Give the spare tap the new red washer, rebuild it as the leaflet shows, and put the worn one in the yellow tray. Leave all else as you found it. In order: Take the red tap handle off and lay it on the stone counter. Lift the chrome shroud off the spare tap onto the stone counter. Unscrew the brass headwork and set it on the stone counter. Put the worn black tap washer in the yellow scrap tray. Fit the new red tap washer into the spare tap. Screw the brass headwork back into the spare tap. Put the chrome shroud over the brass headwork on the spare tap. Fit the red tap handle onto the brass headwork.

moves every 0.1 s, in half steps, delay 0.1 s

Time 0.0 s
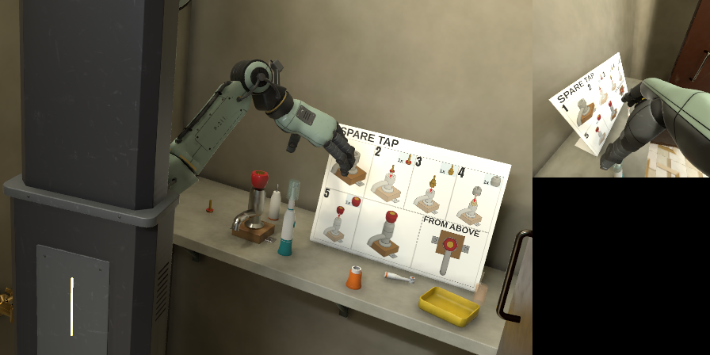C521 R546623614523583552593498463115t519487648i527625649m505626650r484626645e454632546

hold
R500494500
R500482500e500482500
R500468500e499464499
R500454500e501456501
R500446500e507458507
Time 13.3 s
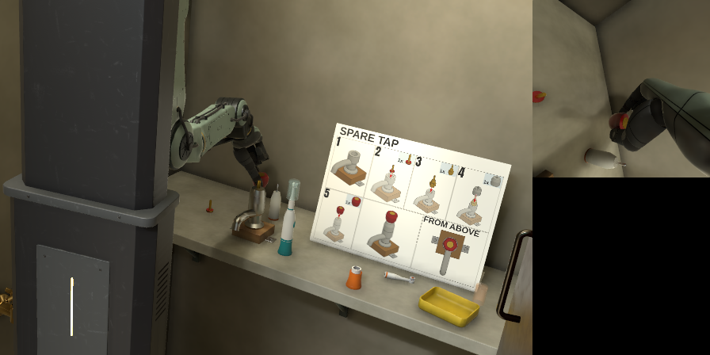C521 R515669680550587502494501600020t521530648i520585649m508554575r487552567e464609568

R499554516
R500540503
R500526497
R500514497500500500500
hold
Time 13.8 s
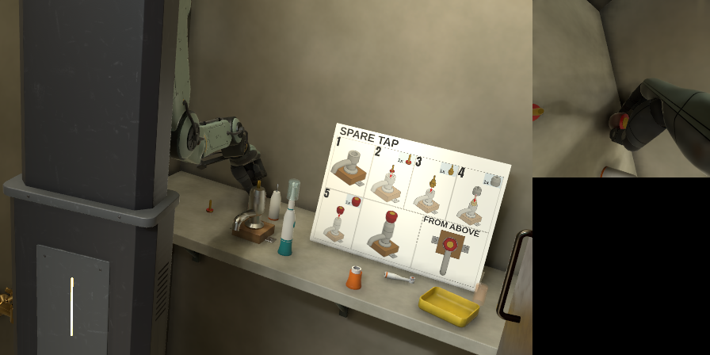C521 R514682685550587501498500600020t521531648i520585649m508554575r487552567e466607575

hold
R500500500
hold
R500502500
R500506500t504546480
R500506500
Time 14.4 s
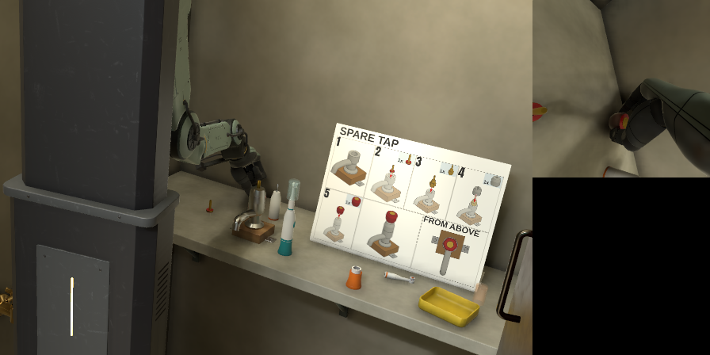C521 R515683685550587501498500600020t521531648i520585649m508554575r487552567e466607575

hold
hold
R501504499500502500500t505535487i508456483
Rt502512497i502484497
R501504499500502500500t501500500i500501500
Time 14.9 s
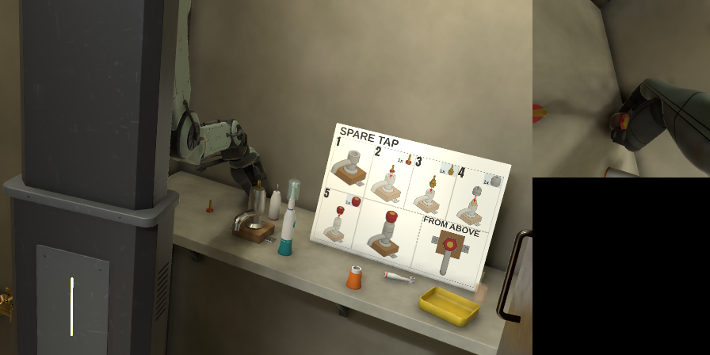C521 R514683685550587500499500600021t518530647i520585650m508554575r487552567e466607575

R501504499t501500500
R500504500500502500500t501500500i500501500
R501500501500504500500t500499500
Rt500498500i500502500
R497496500500502500500t500492500i500507500m500499504r500498503
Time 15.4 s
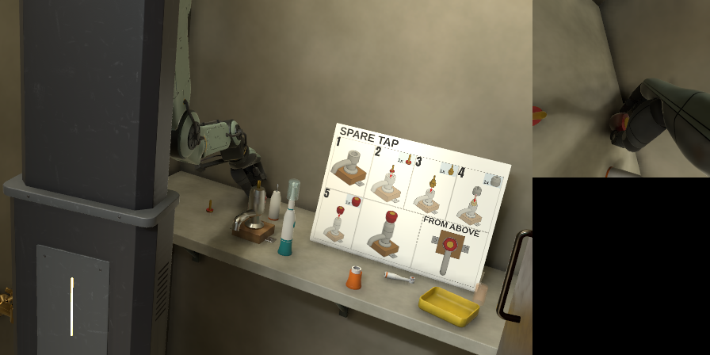C521 R515684685550587499502500600024t519528648i519588650m508554575r487552567e466607576

R484486499t500487501i500511500m500498508r500497507
R472474498t501490501i500508500m500498509r500497508
R462460488500504497500i500503500m500499508r500498508
R457450475499508496500i500499500m500500506
R470448451498516493500i500498500r500500504
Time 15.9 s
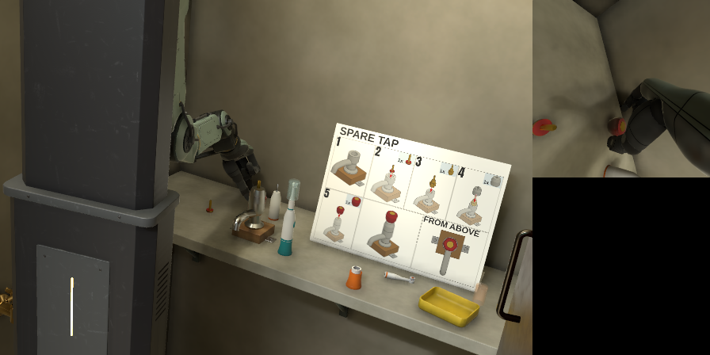C521 R508677683551586498504500600040t519516648i519598650m508552586r487548577e463608572

R489452428498522490500t500501500i500498500m500501502
R500456417497524489500
R504456415494526489500m500500501
R506458414494526489500
R507460415496526487500
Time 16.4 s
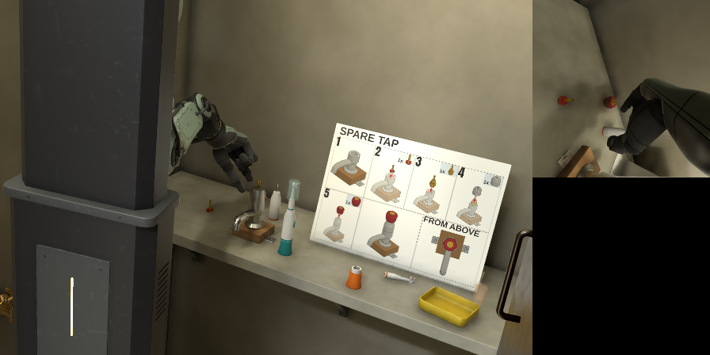C521 R506663662556582486524501597038t520517649i519596650m508552589r487548580e459610557

R509464416496526487500
R513470421497524489500
R523492436497518492500
R530516454496512496500
R531526471
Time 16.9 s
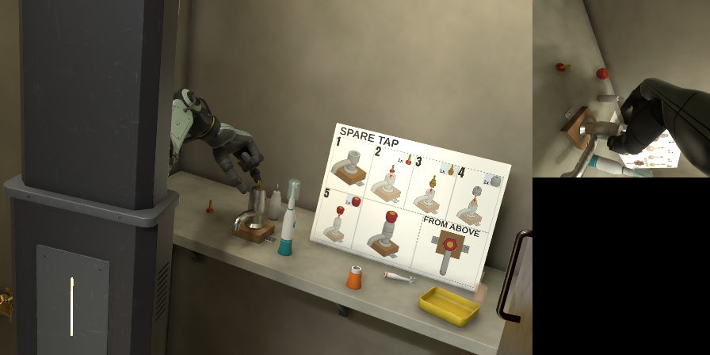C521 R510658640558576472543500590038t520517648i519596650m508552590r487549580e457610542

R524524487
R511514494499500499500
hold
R500500500
hold
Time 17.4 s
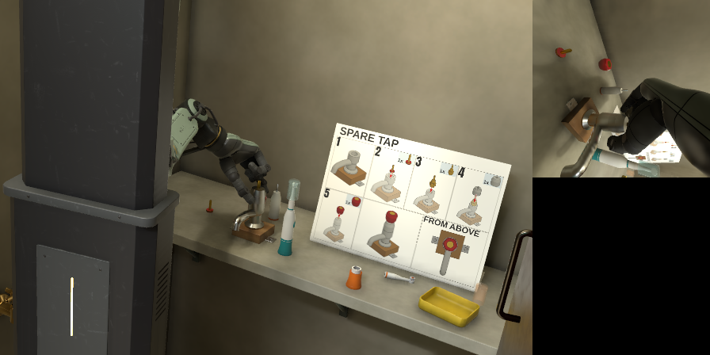C521 R513661638559576471544500590038t520517648i519596650m508552590r487549580e457610541

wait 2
Rt500503500i500496500
Rt500505500i500495500
Ri500495500
Rt500504500i500495500
Rt500503500i500495500
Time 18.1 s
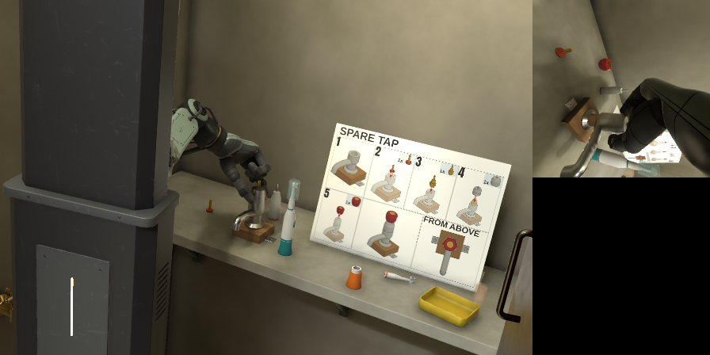C521 R513661639559576471544500590032t520521649i519591650m508552589r487549580e457610541

Rt500503500i500495500
Rt500503500i500496500
Rt500504500i500496500
Rt500504500i500496500
Rt500504500i500496500
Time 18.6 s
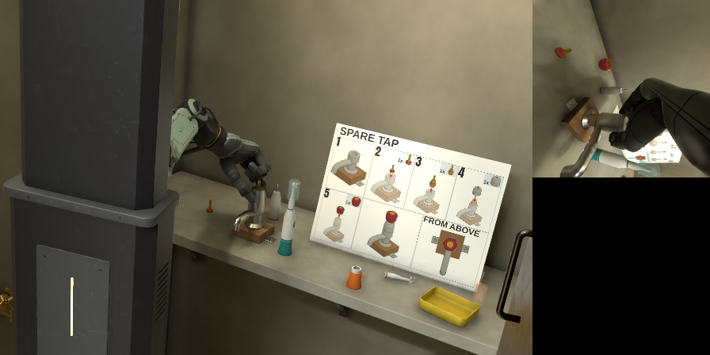C521 R514661639559576471544500590024t519525649i520585650m508552589r487549580e457610541

Rt500499500i500499500
Rt501506499i501494499m500500499r500500499
Rt501513497i502487497m500500496r500500496
Rt502519496i503481495
R500490500t501518496m500500496r500500496
R500470500t501519496i502482495m500500496r500500497
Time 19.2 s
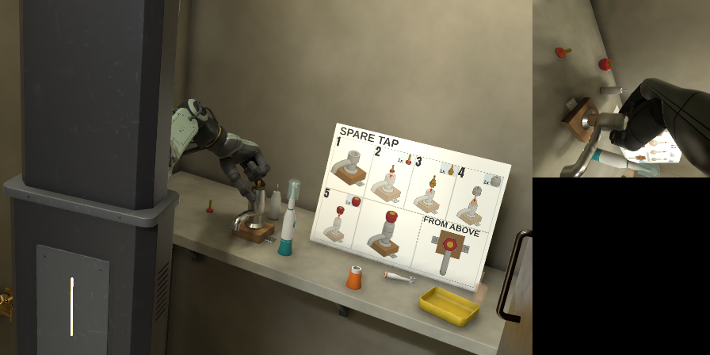C521 R514661639559576471544500590020t520528648i520582650m508552586r487549576e457610541

R500452500m500500496r500500497
R500444500m500500496r500500497
R500440500m500500496r500501497
R500434500
R495460511500492500500m500500497r500501497
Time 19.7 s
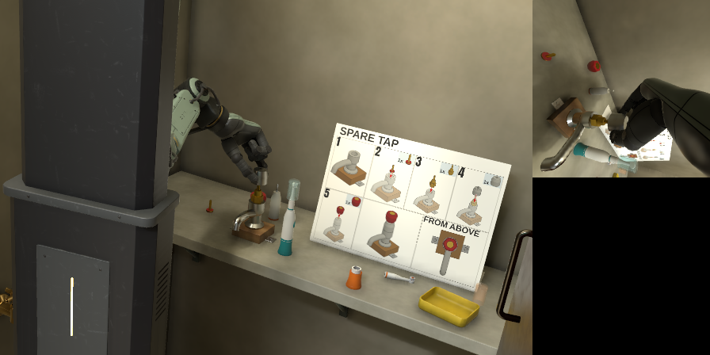C521 R513647638559576471544500590020t520528648i520582650m508552579r487549571e457610541

R485506533500478500500
R479544547499468499500m500501498r500501498
R478562551499466499500
R478570551500464500500m500501499r500502499
R477570550501462501500
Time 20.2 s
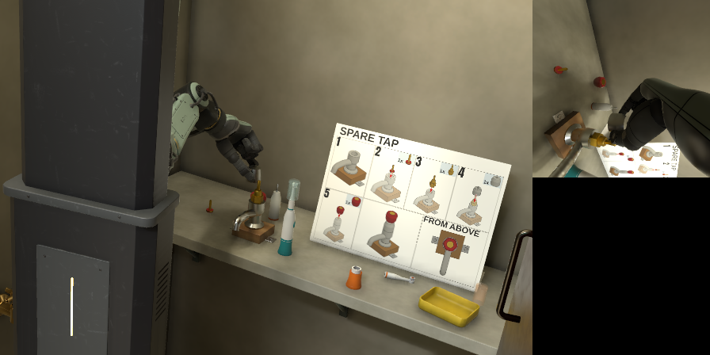C521 R509653649564575485521501598020t520528648i520582650m508553576r487551568e457610542

R477570550501462501500
R477570550503462500500
R478570548503464503500
R479568547503466503500
R485562536501474501500
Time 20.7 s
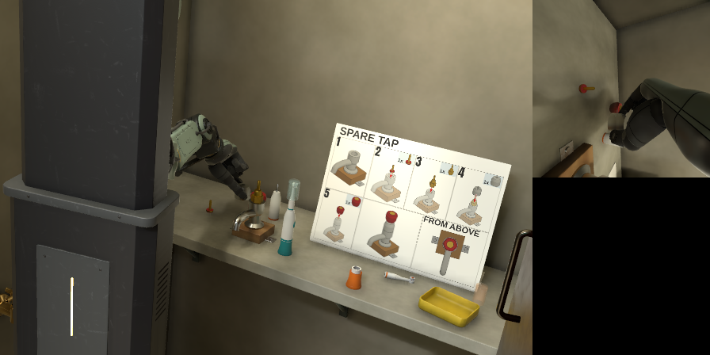C521 R503673666565575510485501599020t520529648i520582650m508554576r487552568e458611548

R493556516501486501500
R496544504
R499530499
R499516499
R500506500
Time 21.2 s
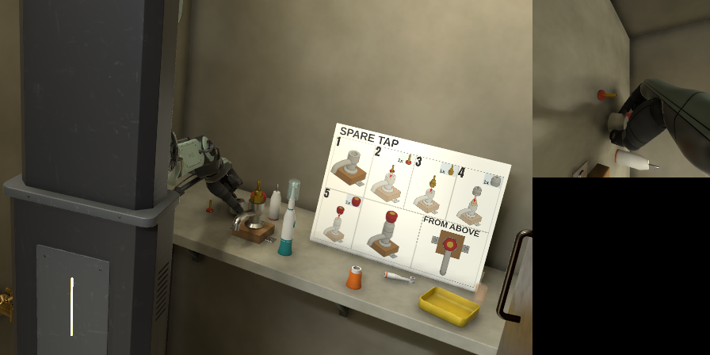C521 R502684668564575514479500598020t520529648i520582650m508554576r487552568e458611551

hold
Ri503482496
hold
Rt501509498i502491498
Rt500501500i500500499
